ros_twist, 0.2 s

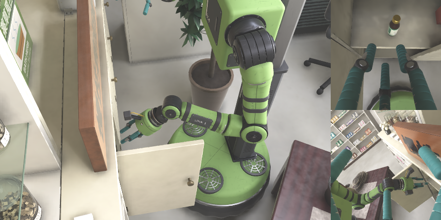R 369 -51 1144, 31 95 -7, 95 -32 -2, 102. L 456 166 724, 72 -7 -69, 31 -86 41, 37. Camera 424 866 1763, -10 -61 -79, -99 17 0

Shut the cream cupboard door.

right_twist: {linear: {x: 0.000, y: 0.000, z: 0.000}, angular: {x: 0.00, y: 0.00, z: 0.00}}
right_gripper: {position: 0.102}
left_twist: {linear: {x: -0.042, y: 0.114, z: 0.204}, angular: {x: -0.20, y: 0.11, z: -0.28}}
left_gripper: {position: 0.027}
